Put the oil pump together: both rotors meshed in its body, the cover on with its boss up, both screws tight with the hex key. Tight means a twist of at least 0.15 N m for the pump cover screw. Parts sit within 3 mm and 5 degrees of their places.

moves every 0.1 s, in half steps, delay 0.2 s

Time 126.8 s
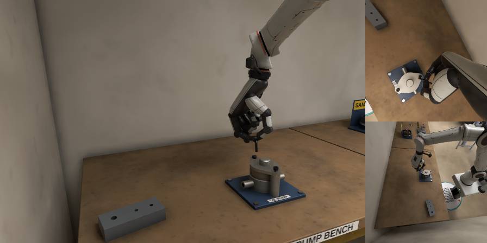C515 R558564428533586461438551560000t524555654i526575656m509563590r486559580l469559573e570461339

R509492473506536497500
R510494476505534496500
R510494476505534496500
R509492473506534497500
R510492472505534496500
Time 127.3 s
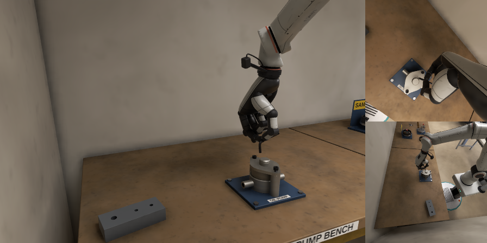C515 R560563421522587457464548580000t524555654i526575656m509564589r486561579l469559572e571455328

R510494472505534496500
R509496473504534493500
R509494473504534493500
R509494473504534493500
R509496473501532494500
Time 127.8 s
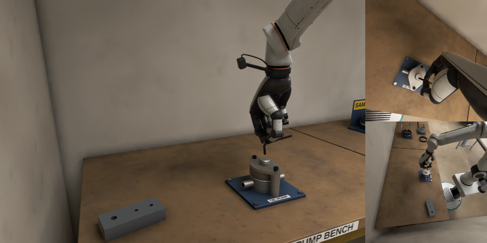C515 R562562414510589455495545589000t524555654i526575656m509564589r486561579l469559572e572450318

R508498477501528494500
R507498483500522496500
R504498488500514496500
R502500492499506497500
hold
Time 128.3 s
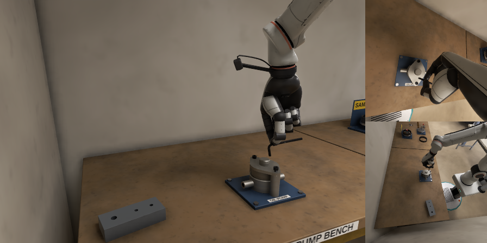C515 R564561409503589455519543588000t524555654i526575656m509564589r486561579l469559572e572449313

hold
hold
R501498498500502500500
hold
hold
R502502492499500493500
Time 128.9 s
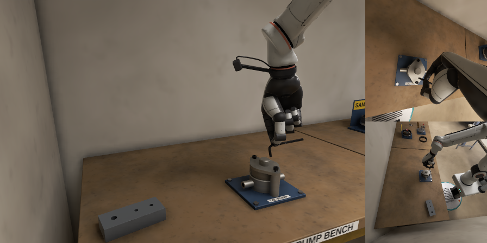C515 R564561409503589455520543588000t524555654i526575656m509564589r486561579l469559572e572449313

R504506484500500487500
R507508479500500482500
R508510477500500482500
R505514482500500487500
R504516488499500493500
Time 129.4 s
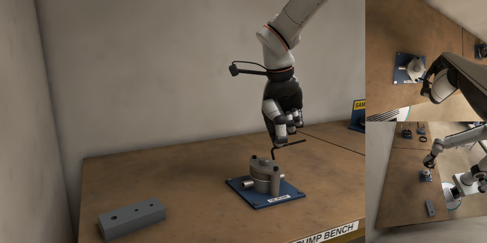C515 R566563405512589455525541588000t524555654i526575656m509564589r486561579l469559572e571448311

R502512496
R501506498
R499502497
R499502497t500505499i501493496
R498502499
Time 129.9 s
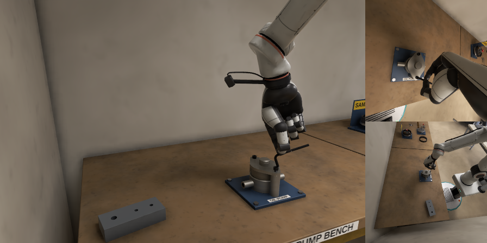C515 R566566404516588455527540588000t524555654i526575656m509564589r486561579l469559572e570448312

hold
R498500499500494500500
R496500498500488500500
R496500500501482498500
R496500500500484500500
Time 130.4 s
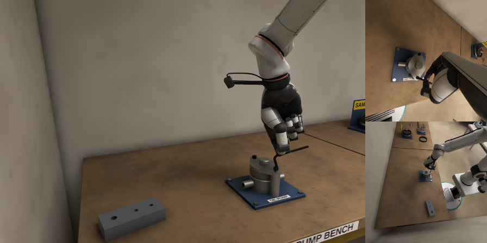C515 R566567404517588456524540588000t524555654i526575657m509564589r486561579l469559572e570448311

R498500499500502500500
R501500498500522500500
R502500496501532503500
R503500495500532504500
R505502496501514507500
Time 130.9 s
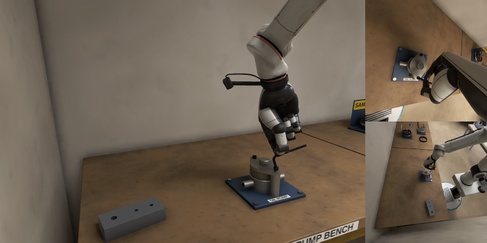C515 R565567404516588455527540588000t524555654i526575657m509564589r486561579l469559572e570449312

R504502500501492512500
R506502501501478516500
R507502499502476517500
R510504498502492517500
R510504498501506519500
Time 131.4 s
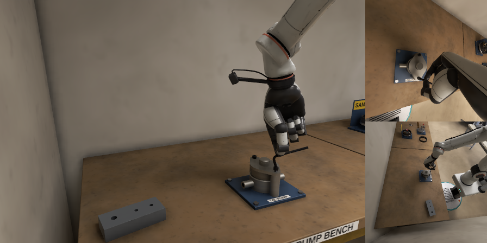C515 R566567404507589455522543588000t524555654i526575657m509564589r486561579l469559572e572448311

R510504498501506519500
R508504497503502515500
R508504497502502513500
R507502499502502510500
R505502498501500507500
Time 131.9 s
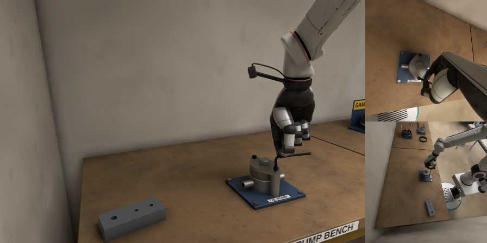C515 R567569403492590456515544588000t524555654i526575657m509564589r486561579l469559572e574448310

R504500497500500504500
R501500498
hold
hold
Rt501503499i501495497
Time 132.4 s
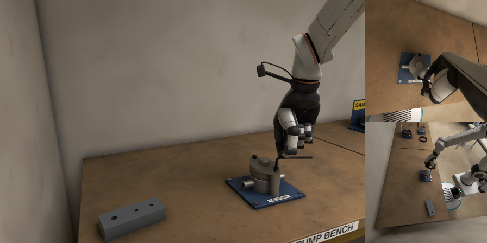C515 R567569403488589456513545588000t524555654i526575657m509564589r486561579l469559572e575448310

Rt500501500i500498499
Rt500499500i500501500
Rt500498500
Rt500498500i500502500
Rt500497500i499503500
Rt500494500i499507500m500499502r500499502l500499502
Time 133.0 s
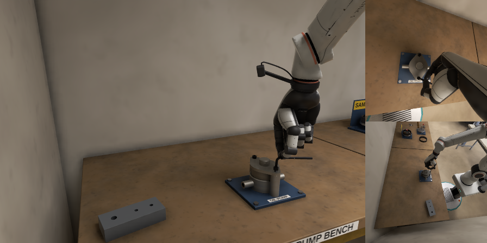C515 R567569403488589456514545588000t524554654i526576657m509564589r486561579l469559572e575448310

Rt500496500i499507500m500500503l501497504
Rt501498500m500498510r500497508l501498507
Rm500500508r500498506l501499505
R502496501m500501507
R503482506m500502505r500500503l500500502
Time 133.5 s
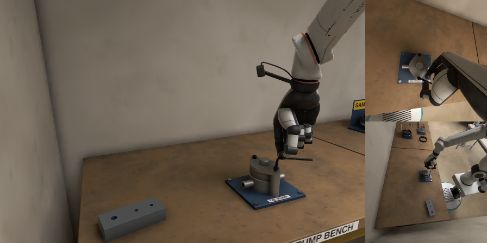C515 R567569403488589456514545588003t524549654i525585657m509562596r486558585l469556578e575448310

R505470512502502501500m500500503l500500502
R504470509506508501500m500500503r500500503l500500502
R504480505510514498500r500500503l501500502
R504486497515522497500m500500502r500500503l501500502
R501490494518528496500m500499502r500500503l501500502
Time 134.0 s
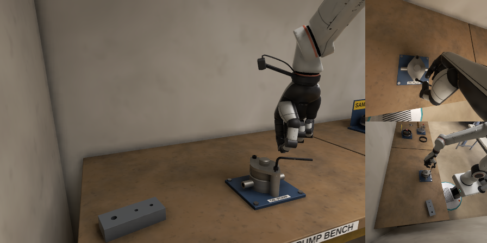C515 R568564406486590460517542589004t524549654i525585657m509563602r486558590l469556581e575447307

R502490492519530494500r500499502l500499502
R501492494520530492500m500499502
R501492494519530490500
R501492494517530489500
R501494494517530489500l501500500
